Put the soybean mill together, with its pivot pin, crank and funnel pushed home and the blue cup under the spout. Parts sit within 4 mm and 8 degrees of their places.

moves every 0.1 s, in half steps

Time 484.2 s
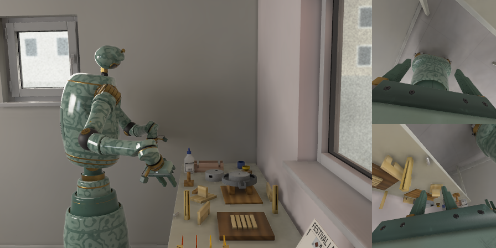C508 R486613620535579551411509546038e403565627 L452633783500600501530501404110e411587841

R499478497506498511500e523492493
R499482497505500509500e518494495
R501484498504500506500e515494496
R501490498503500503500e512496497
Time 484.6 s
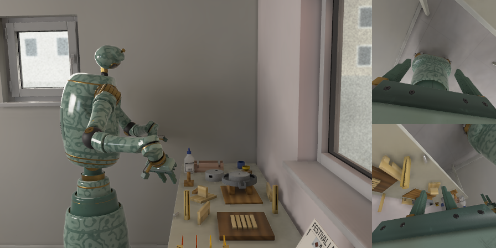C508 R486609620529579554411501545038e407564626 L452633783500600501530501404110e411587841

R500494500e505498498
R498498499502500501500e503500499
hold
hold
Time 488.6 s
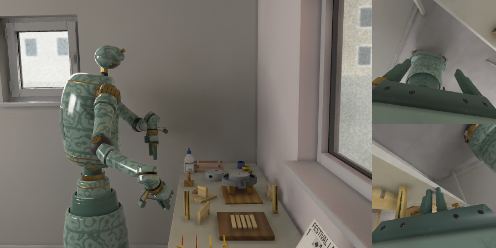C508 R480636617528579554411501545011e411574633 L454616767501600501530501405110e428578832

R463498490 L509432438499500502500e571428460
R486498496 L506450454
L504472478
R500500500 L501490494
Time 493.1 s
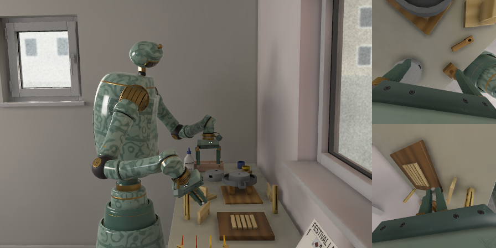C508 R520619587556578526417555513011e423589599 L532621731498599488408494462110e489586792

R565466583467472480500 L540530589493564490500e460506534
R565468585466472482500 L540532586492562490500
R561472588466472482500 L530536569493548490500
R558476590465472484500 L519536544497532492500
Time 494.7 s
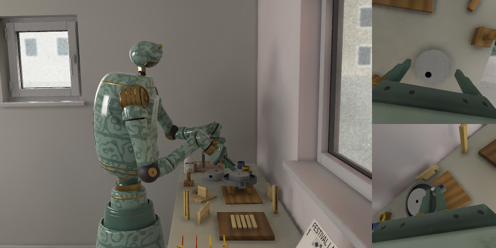C508 R559611670575566498472528408011e464602633 L540631752498599483401500511110e480587798

R532504603461478493500e561486554
R530506597463480494500e558482555
R521514574473484496500
R513520543484490497500
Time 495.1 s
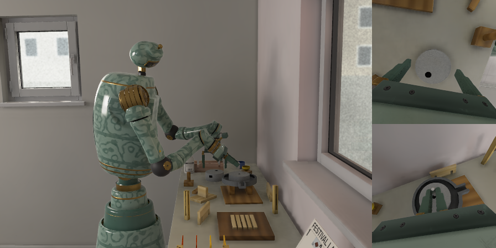C508 R566613690578562491486504401011e475599644 L540631752498599483401500511110e480587798

R507516519494494499500
R501508507
R499502502500500500500
hold
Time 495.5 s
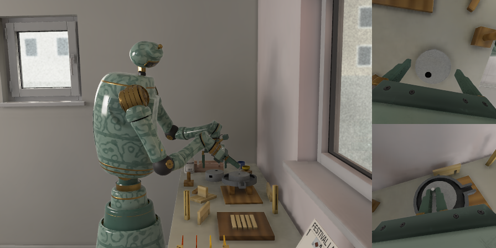C508 R567615692579561491489500401011e477598645 L540631752498599483401500511110e480587798

hold
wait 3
R498510495
R498520490
R498524490
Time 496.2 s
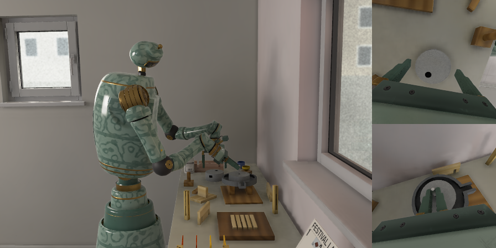C508 R566617691579561491489501401011e476599644 L540631752498599483401500511110e480587798

R498520495
R498518499
R497516501
hold
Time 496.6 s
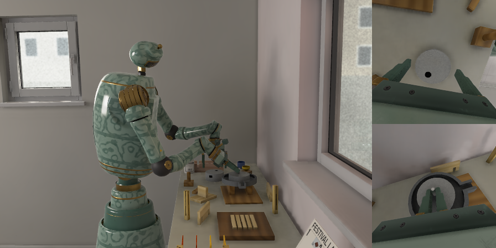C508 R566621691579560491489501401011e475599642 L540631752498599483401500511110e480587798

R498510499
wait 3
R498508499
R498512499
R498514499
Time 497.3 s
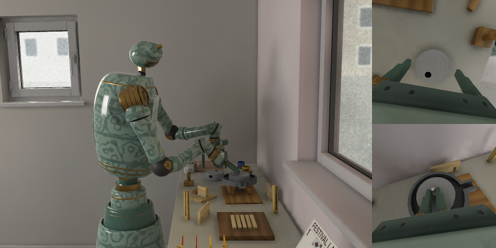C508 R566621691580560491489501401011e475599642 L540631752498599483401500511110e480587798

R500514500
hold
hold
R498504499500500504500
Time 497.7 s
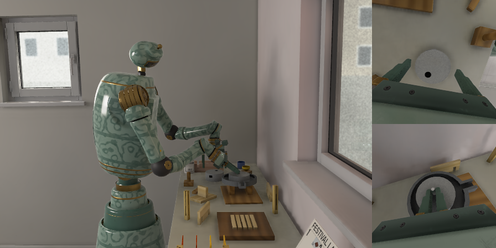C508 R566622691580560491489501401011e475599642 L540631752498599483401500511110e480587798

R498498499500500504515
R498496499
hold
hold
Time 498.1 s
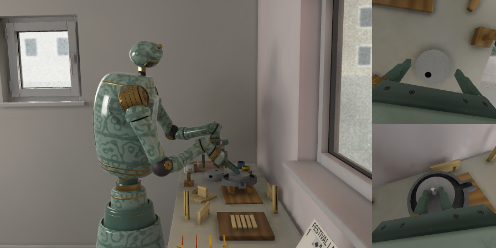C508 R566621691579561491489500401026e475599643 L540631752498599483401500511110e480587798

R500496500
R500478500e507498499
R500458500
R500460500499500506500
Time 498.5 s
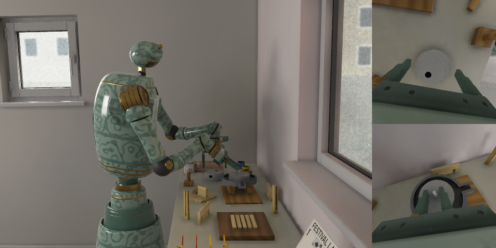C508 R566616691578562491489500401026e476599643 L540631752498599483401500511110e480587798

R500472500500498515500
R503486499500498524500
R503494499499498530474
R500498500499496535500
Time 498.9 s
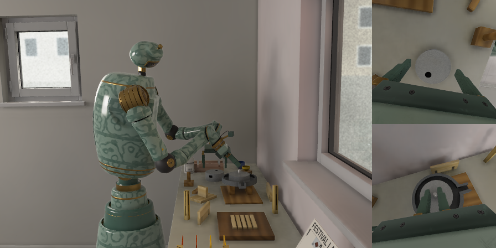C508 R567614691566575492491498400002e479597649 L540631752498599483401500511110e480587798

R500500500500496538500
R500500500501496536500e529476542
R500502500501496536500
R498502499501496536500e536470532
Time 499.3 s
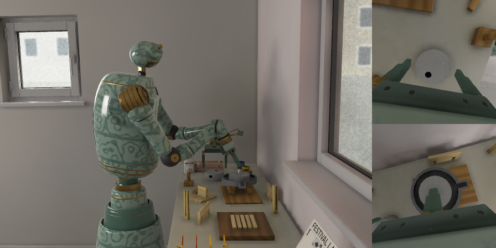C508 R567614691544590495495497400000e484592659 L540631752498599483401500511110e480587798

R498502499501494536500e540468523
R498502499501494536500e543466516
R498504499501496536500e545462512
R498504499501496536500e546460510
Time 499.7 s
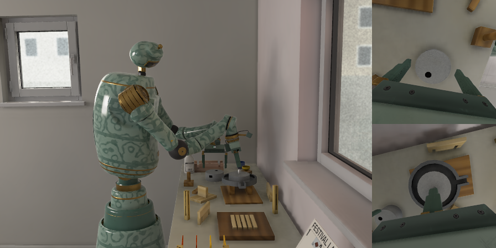C508 R566615691519598498499498400000e493585663 L541631752498599483401500511110e480587798

R498502499502496534500e546458506
R498500499503496528500
R500500500502496519500e529472500
R498500499501498512500
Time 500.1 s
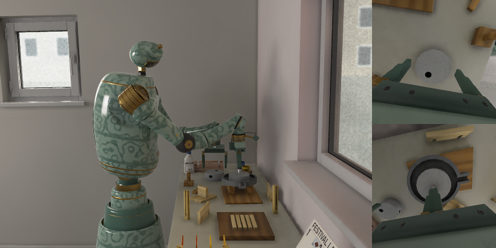C508 R566615691501600499503499400000e501578664 L540631752498599483401500511110e480587798

Re511494490
hold
hold
hold
hold
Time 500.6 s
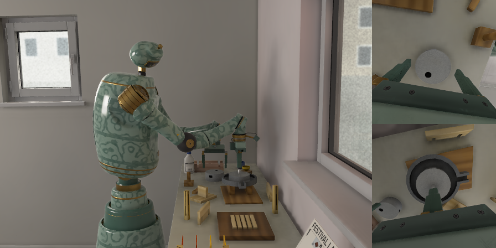C508 R566615691500600500502500400000e502577662 L540631752498599483401500511110e480587798

R499512502e503502488
R498522504
R499526502
R499526502
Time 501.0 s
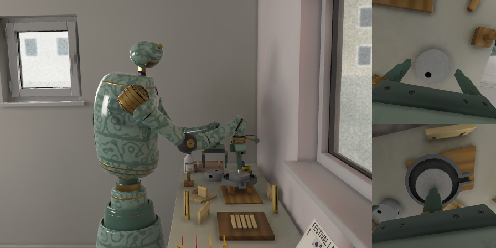C508 R566618691500600499502499400000e503577661 L540631752498599483401500511110e480587798

R498532499
R498532499
R498526499
hold
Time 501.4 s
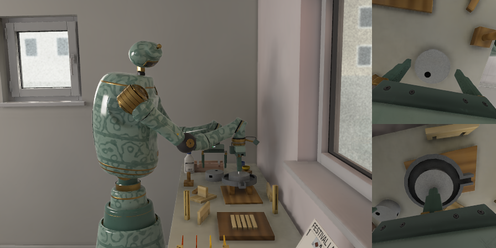C508 R566620691501600500503499400000e503577660 L540631751499599483401500511110e480587798

hold
hold
R498498499
R497474501e505498494
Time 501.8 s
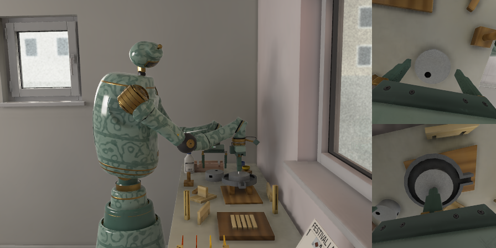C508 R566620691500600500502500400000e503578660 L540631752498599483401500511110e480587798

R491456505e507496490
R478454510e502498492
R453476525e485514493
R431500539502498501540e477528487
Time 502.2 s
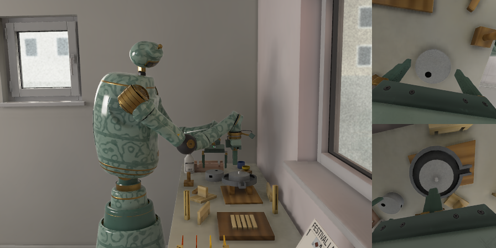C508 R560613695501600500503500400000e502578658 L540631752498599483401500511110e480587798

R416510549502498501540e476530480
R410512553500498500537e483522475
R405514553e495512472
R405514553501498503500e507502470
